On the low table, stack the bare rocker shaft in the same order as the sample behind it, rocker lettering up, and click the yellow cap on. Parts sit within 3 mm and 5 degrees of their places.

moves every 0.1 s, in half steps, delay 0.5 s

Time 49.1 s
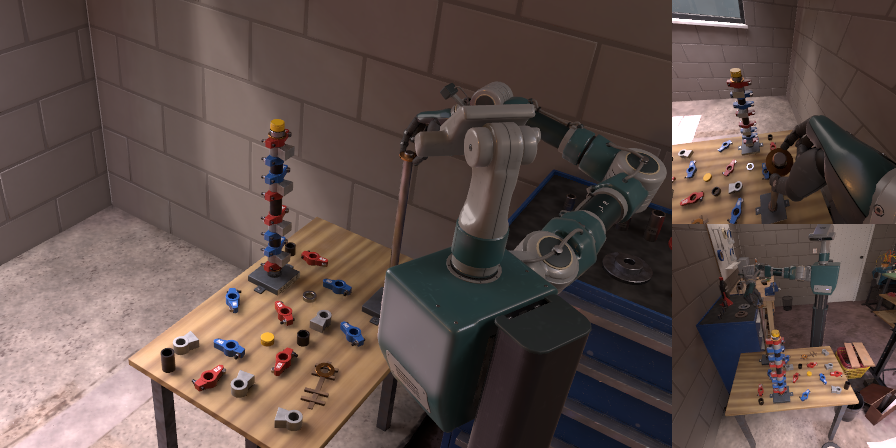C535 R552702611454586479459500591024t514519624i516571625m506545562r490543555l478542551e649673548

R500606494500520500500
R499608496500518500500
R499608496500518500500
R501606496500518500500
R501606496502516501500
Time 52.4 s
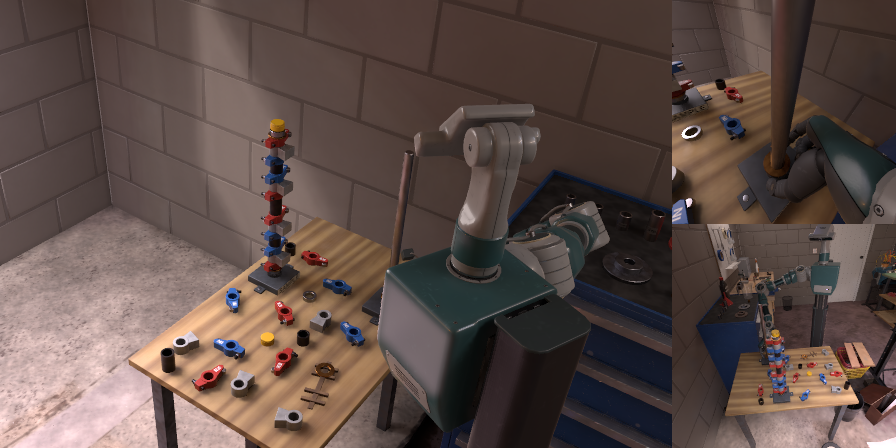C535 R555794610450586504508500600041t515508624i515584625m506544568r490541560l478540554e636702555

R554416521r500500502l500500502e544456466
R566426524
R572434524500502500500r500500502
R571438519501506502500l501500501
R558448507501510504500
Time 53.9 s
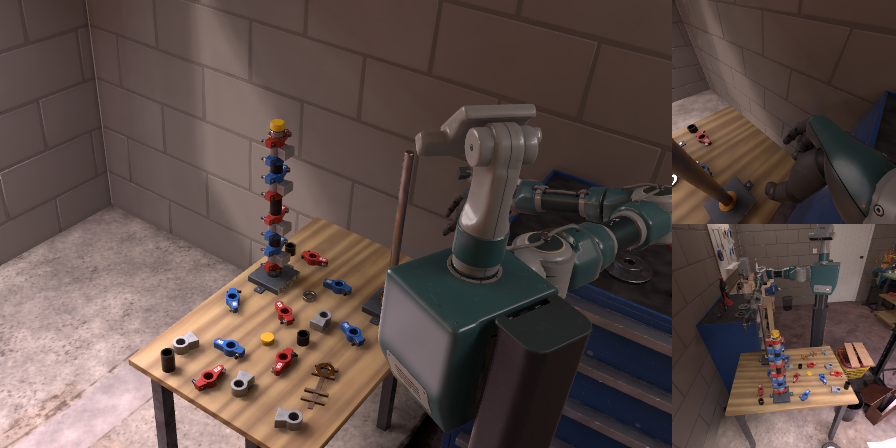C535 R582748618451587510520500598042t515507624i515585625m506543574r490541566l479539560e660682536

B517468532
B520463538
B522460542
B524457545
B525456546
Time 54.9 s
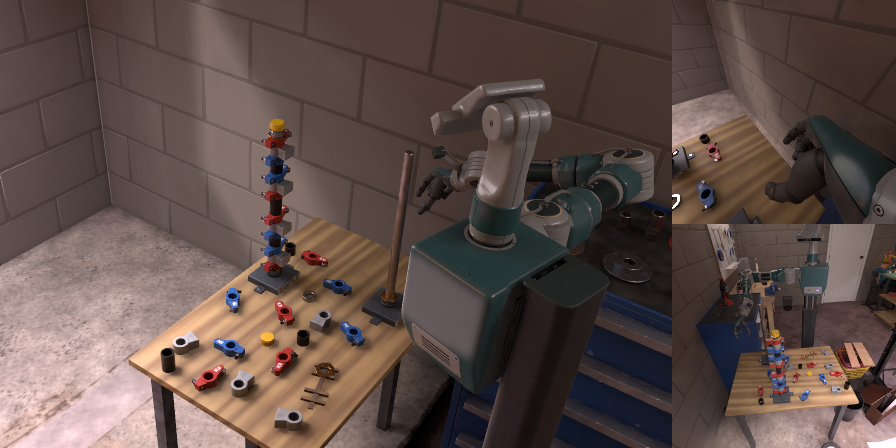C535 R564748645450587500501500600042t515507624i515585625m506543574r490541566l479539560e655682583

B515472528
B512479522
B508486516
B503493508
hold
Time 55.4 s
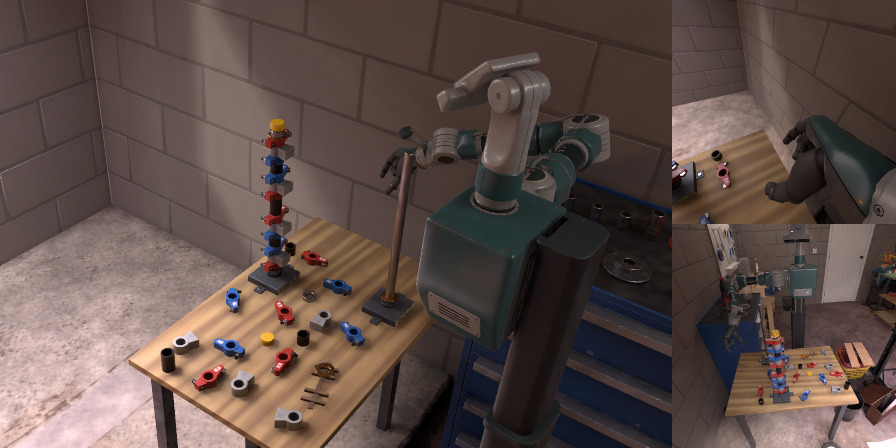C535 R543748665451587492485500599042t515507624i515585625m506543574r490541566l479539560e644682618

hold
hold
hold
hold
hold
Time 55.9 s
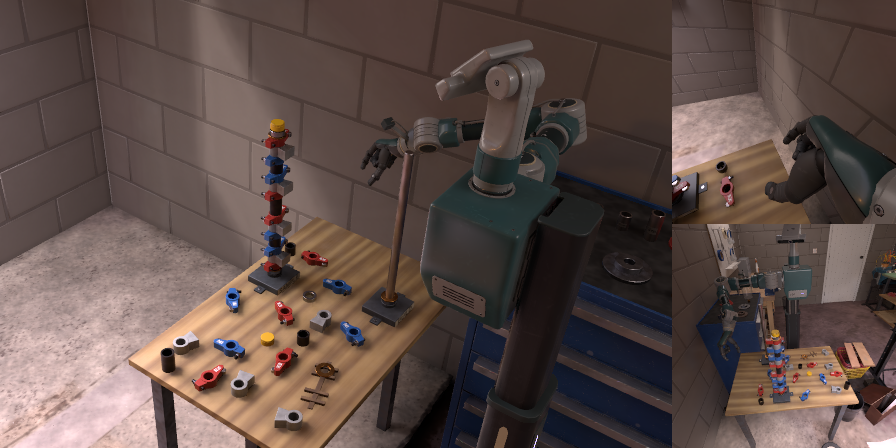C535 R535748672451587489479500598042t515507624i515585625m506543574r490541566l479539560e640682628

hold
R492510492501508498500
R483526487501516496500
R466550481502520494500
R453566473502522492500
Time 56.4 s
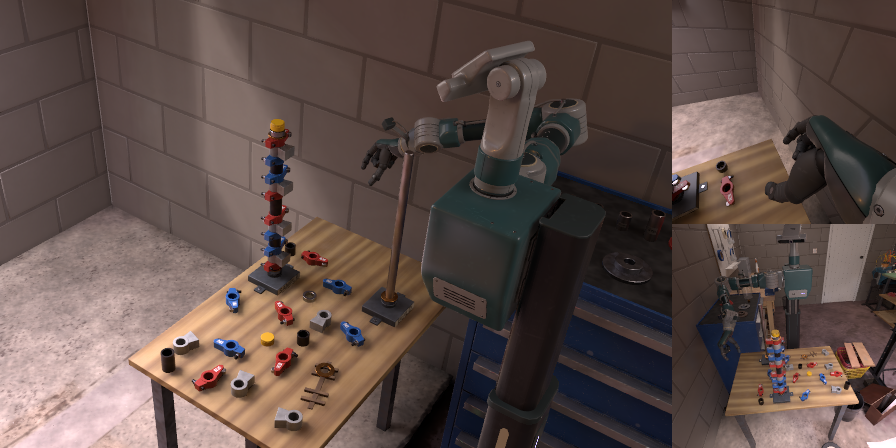C535 R535748672451587489479500598042t515507624i515585625m506543574r490541566l479539560e640682628

R446574463502524492500
R445576456501522496500
R445578456500520500500
R443580458499518502500e403540515
R441580466501516504500
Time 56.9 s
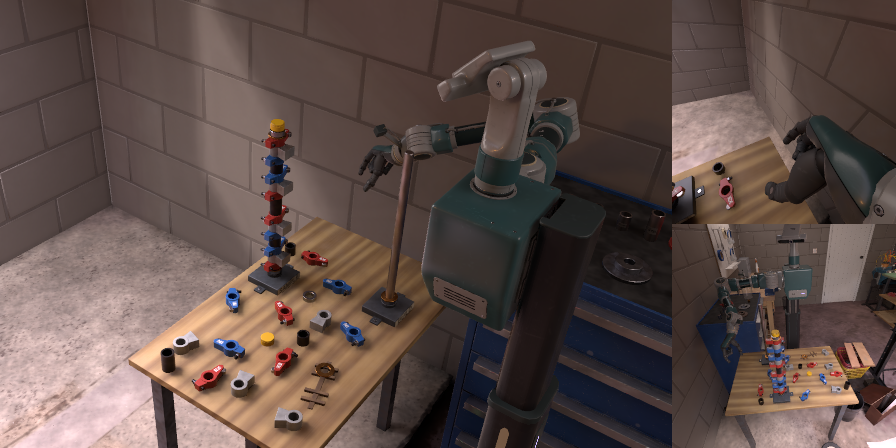C535 R531756669453588495490500600042t515507624i515585625m506543574r490541566l479539560e629684633

R439580473500514506500
R446586479500512506500
R455588484502510507500
R470582490
R483572493501504502500
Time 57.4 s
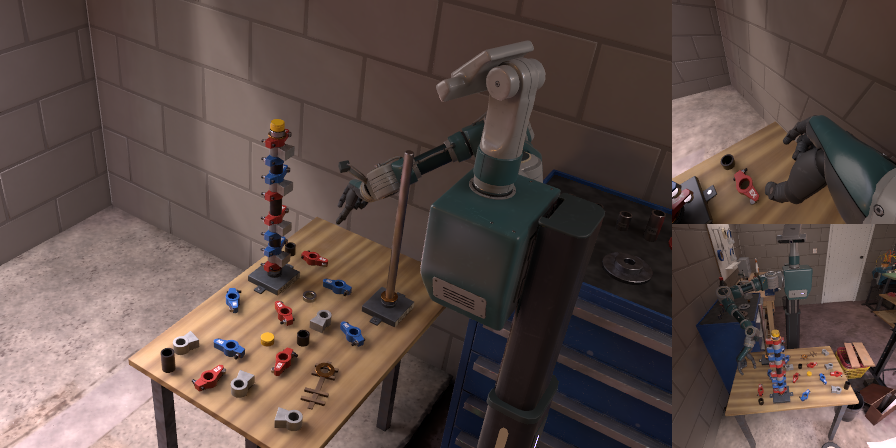C535 R514779659454589505510500599042t515507624i515585625m506543574r490541566l479539560e604695638

R495554497e487550478
R501538496500502500500e501544482
R502518499e503526488
hold
hold
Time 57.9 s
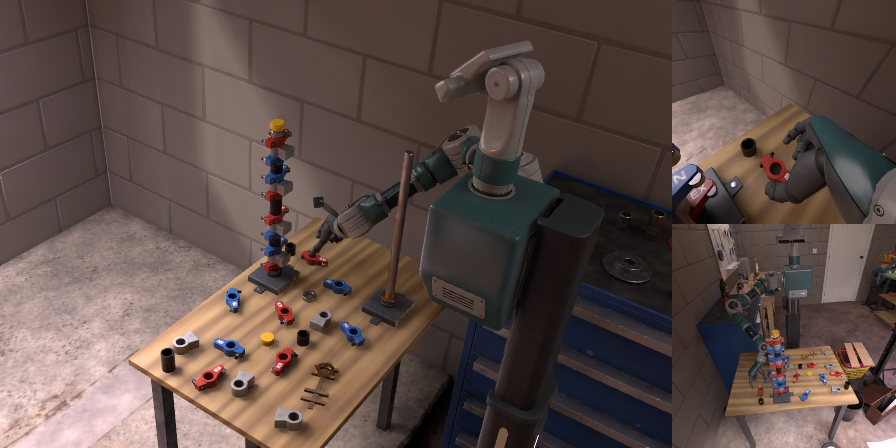C535 R503800656451587509517500598042t515507624i515585625m506543574r490541566l479539560e587711634

hold
R502500501t500505500i500494500
R501502502t500511500i500488500
Rt500511500i500488500
Rt500510500i500488500
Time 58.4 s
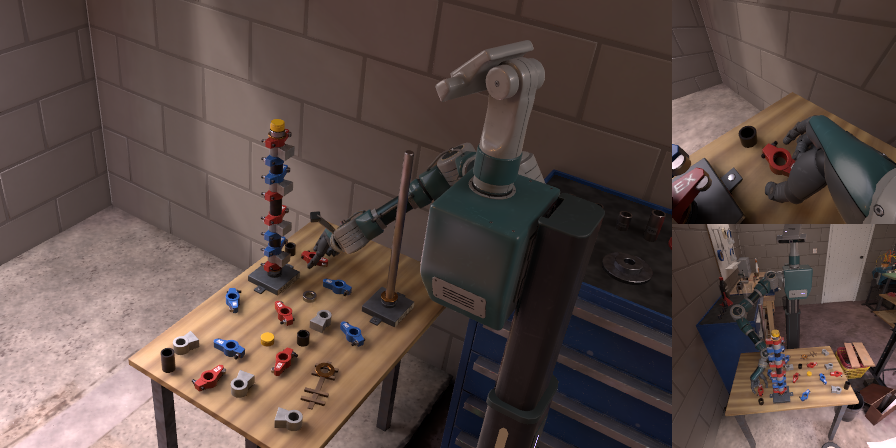C535 R503807656451587509519500598042t515507624i515585625m506543574r490541566l479539560e588717631

Rt500509500i500488500
Rt500509500i500495500
Rt500504500i500499500
R501498498t501506498i501491497m500500499r500500498l500500499
Rt501514496i502482495m500500497r500500497l500500497
Rt502520494i503477492
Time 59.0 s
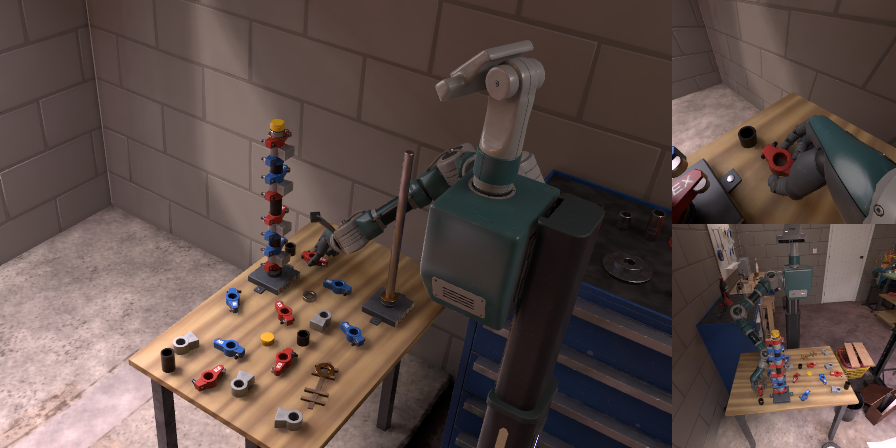C535 R503808656451587509519500598022t515520624i515571625m506543574r490541566l479539560e587717631

Rt502521494i503479493m500500497r500500497l501500497
Rt502523494i504478493m500500497r500500497
Rm500500497l501500498
Rm500500497r499500497l500500498
hold
R501494498m500500497r500500497l500500498
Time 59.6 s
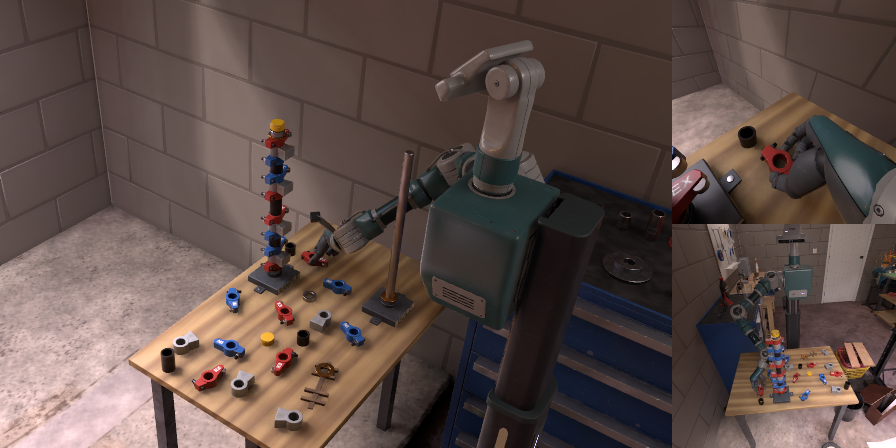C535 R503808656451587509519500598018t515523624i515567625m507543571r491541563l479539557e587717631

R501480498
R500460500500496500500m500500497r500501498l500501498
R497444505500488500500
R494436513500480500500
R494442523500472500500t504523494m500501499r500501499l500501499e528454520
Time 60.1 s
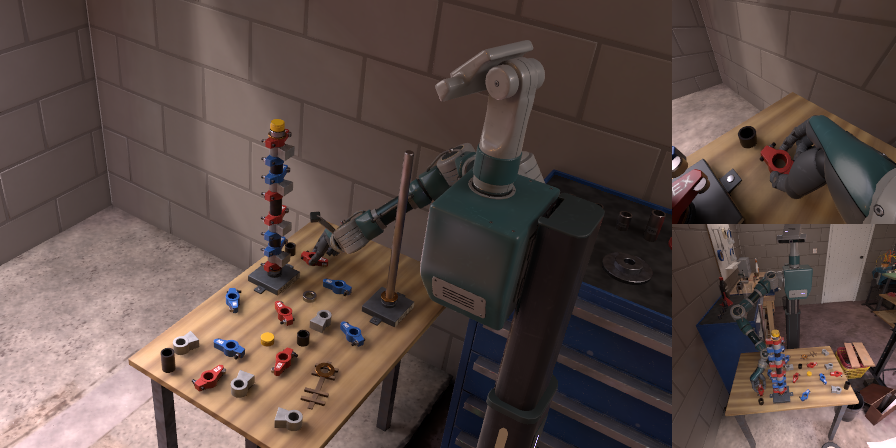C535 R503808656451587509519500598018t515523624i517566625m507544567r490540560l479540554e588717631

R494450531500468500500
R497454534500466500500
R499450533500464500500r499501499
R504442530501464502500
R507434527501464502500
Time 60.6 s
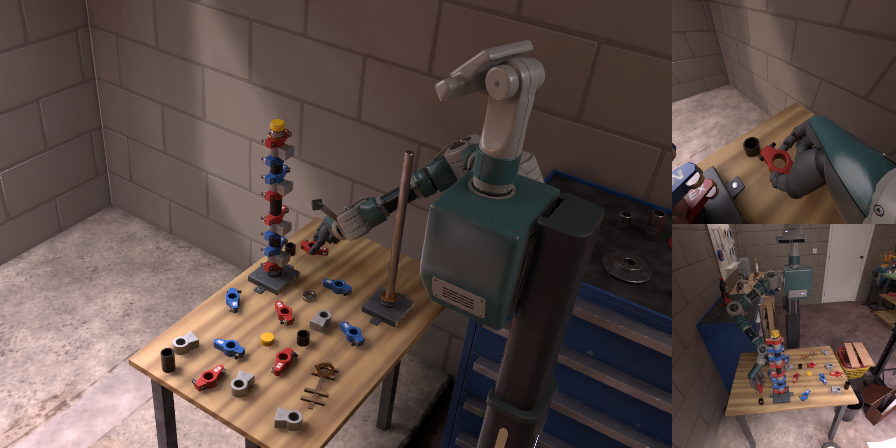C535 R502796658450587504508500600018t514523624i517566625m507544564r490541557l479541552e594708635

R510426523500468500500e527438509
R507420519500472500500e521432508
R506416510500476500500e515434506
R505414503500480500500e514438504
R502406499500486500500
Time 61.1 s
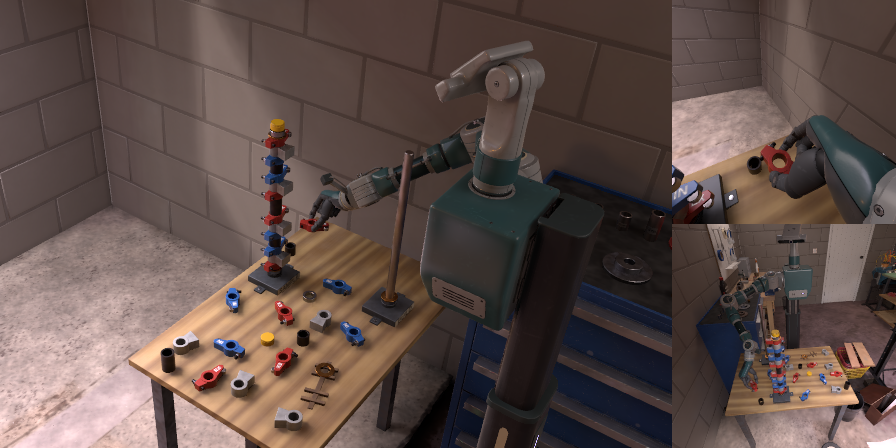C535 R501783667451587488476500597018t515523624i517567625m507545563r490542556l478541551e602697638

R502402492500490500500e524458496
R501402490501490498500e531472494
R499404487501490498500e524474494
R497420487500490500500
R496440491500490500500
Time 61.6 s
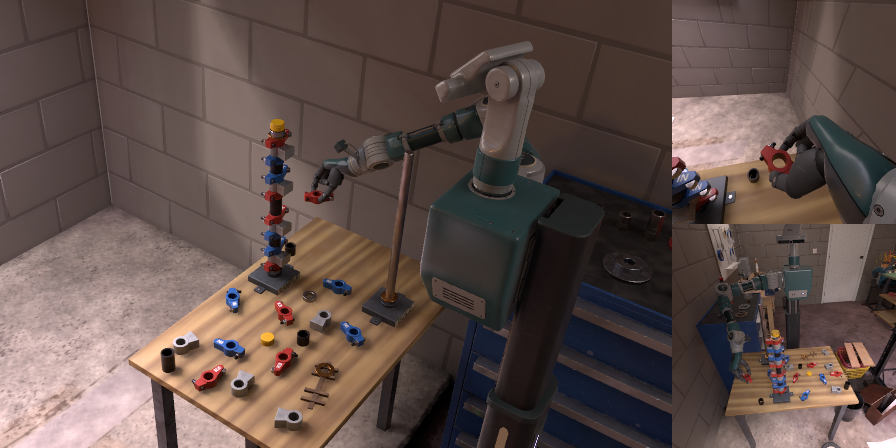C535 R503761671455586477455500589018t515523624i517567625m507545563r490542556l478541551e608680639

R498468493
R499488496
R501498496500498500500
hold
hold
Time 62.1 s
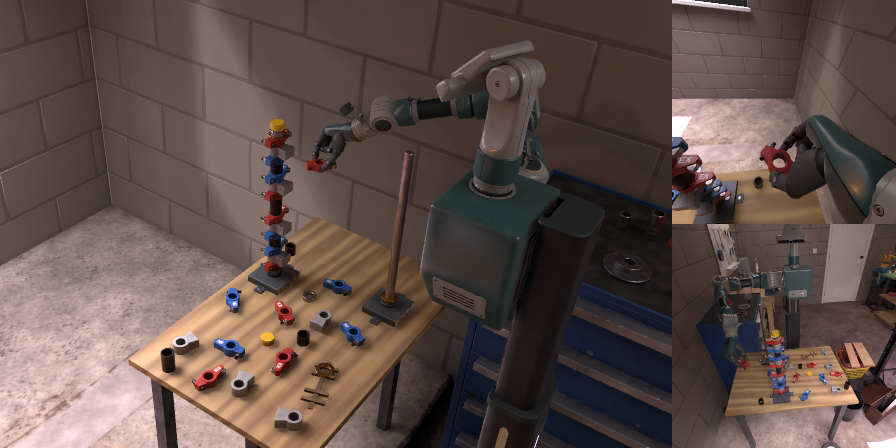C535 R503737669457587474447500585018t515523624i517567625m507545563r490542556l478541551e614674638

hold
hold
hold
R502498494t504523494
hold
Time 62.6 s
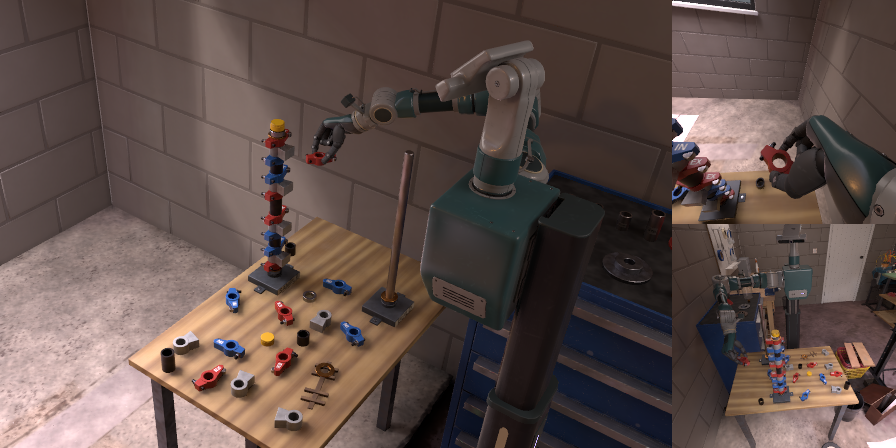C535 R503735669458587472445500584018t515523624i517567625m507545563r490542556l478541551e614674638

R501498496
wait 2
B498503496
B494511485
B488522469
B482534453
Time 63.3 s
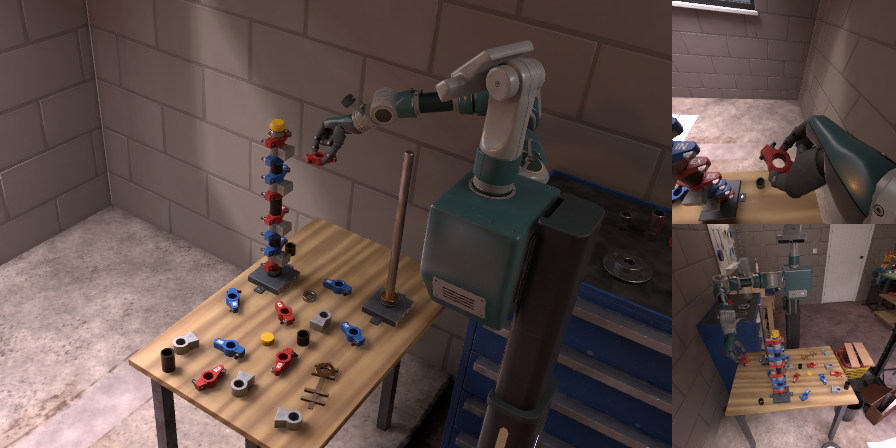C535 R503735669458587472445500584018t517523624i517567625m507545563r490542556l478541551e614674638

B477543441
B474549433
B474552429
B475552430
B476548435
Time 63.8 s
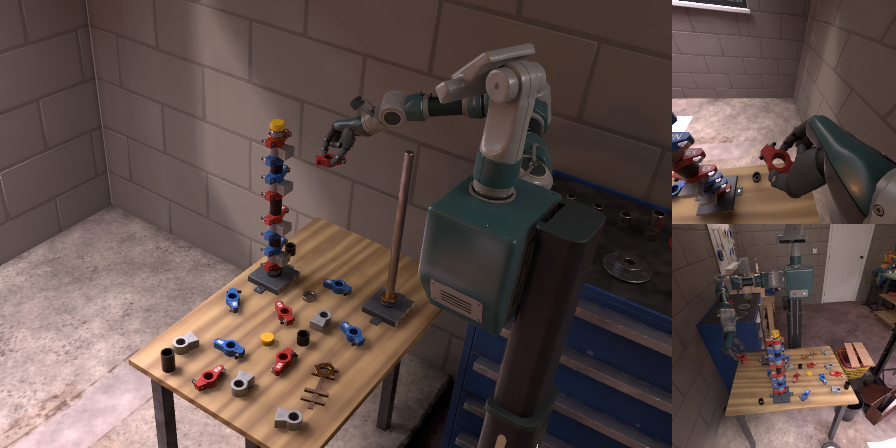C535 R515735666456587476452500588018t517523624i517567625m507545563r490542556l478541551e624674626

B479540444
R501500498500502500500 B484531456
R502500501 B490520471
B495509487
hold
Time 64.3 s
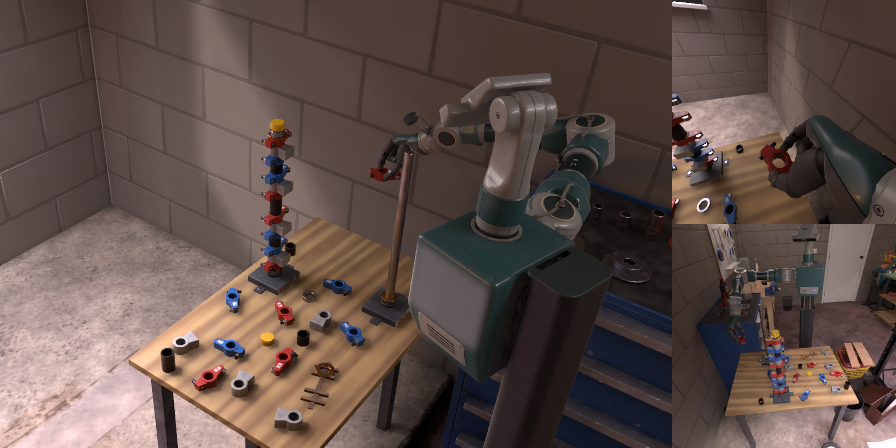C535 R549735648452587488476500597018t517523624i517567625m507545563r490542556l478541551e644674583

hold
hold
hold
hold
hold
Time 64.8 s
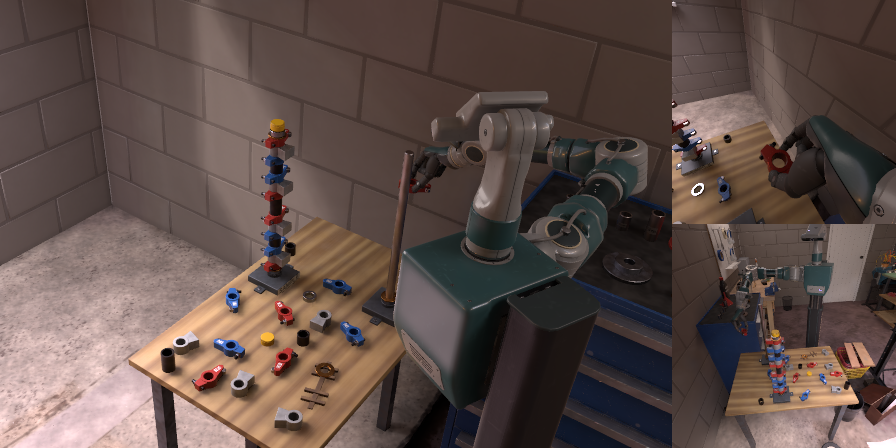C535 R561735641450587493486500599018t517523624i517567625m507545563r490542556l478541551e650674566

hold
hold
R507488483500496500500
R517476467500492500500
R530462448502490501500
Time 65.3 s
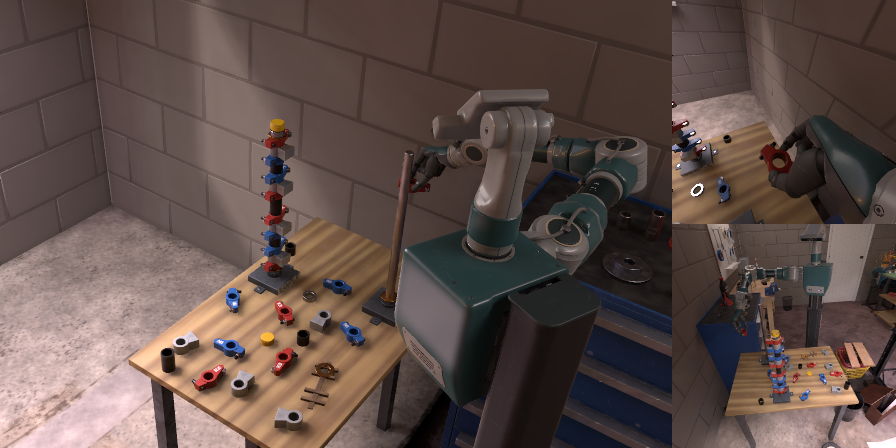C535 R561735641451587493486500599018t517523624i517567625m507545563r490542556l478541551e650674566

R538454434500486500500
R544446427500482500500t501523494
R544444429500478500500
R538444442500472500500
R532446459500468500500
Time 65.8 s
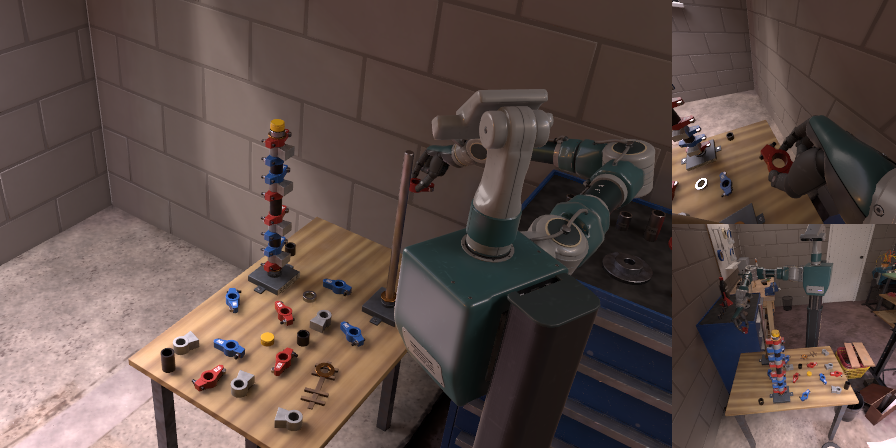C535 R565731635451587491481500598018t517523624i517567625m507545563r490542556l478541551e656675561

R518450478499466498500
R503450495498464499500
R484442506498462499500
R470434511500464500500
R455424515500466500500e446456554
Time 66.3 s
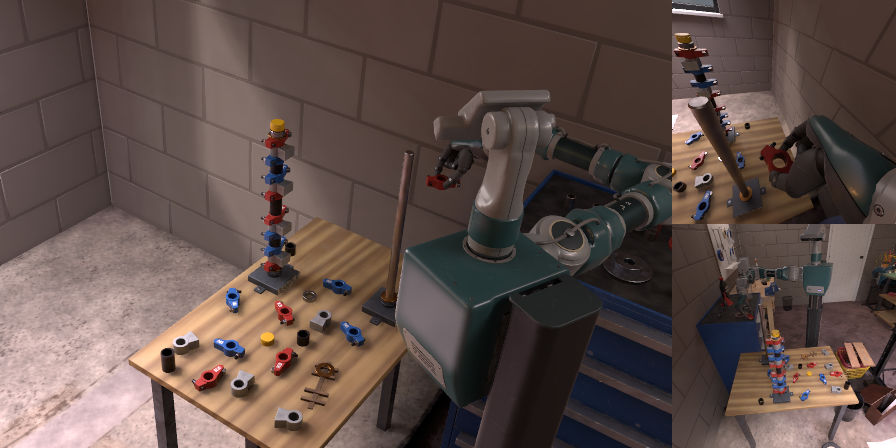C535 R576717619454587481461499592018t516523624i517567625m507545563r490542556l478541551e668679548

R444420514500468500500e437450556
R442428509502472501500e437458551
R448446503500476500500e444466539
R461470492500484500500
R474486483500492500500
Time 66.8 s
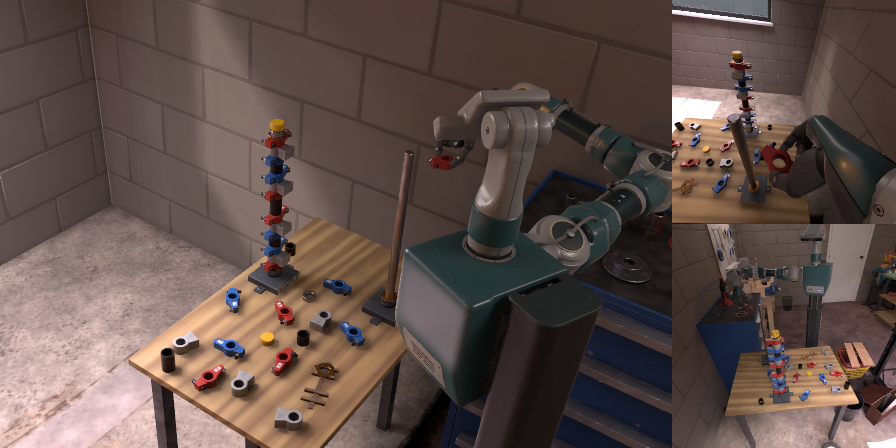C535 R572701621463586466433500574018t516523624i517567625m507545563r490542556l478541551e659672558

R486496484500496500500
hold
R499500498
hold
Rt504523493
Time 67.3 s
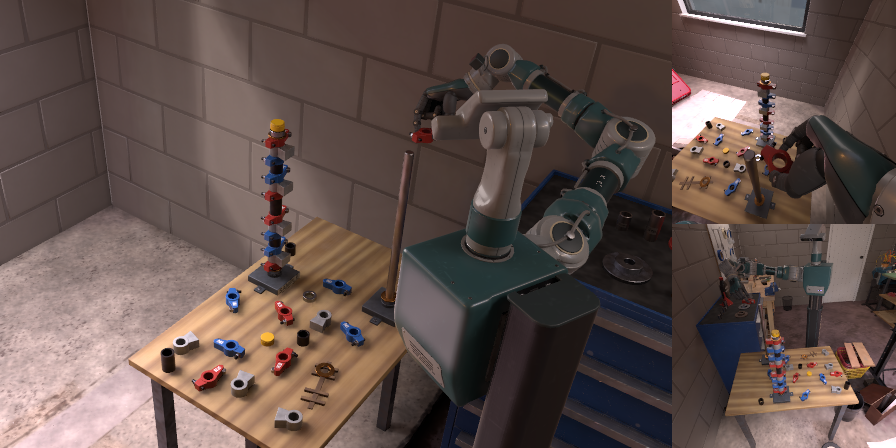C535 R560689621470587460420500560018t516523624i517567625m507545563r490542556l478541551e648664566

hold
hold
Re501490496
Rt501522494e499480496
Re497474495
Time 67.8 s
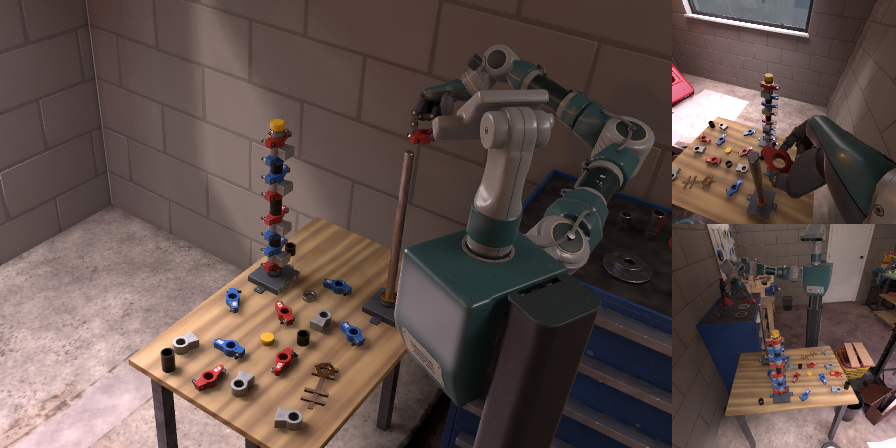C535 R559689621470587460420500560018t516523624i517567625m507545563r490542556l478541551e647664566

hold
hold
hold
R485498479502500499500
R471498463
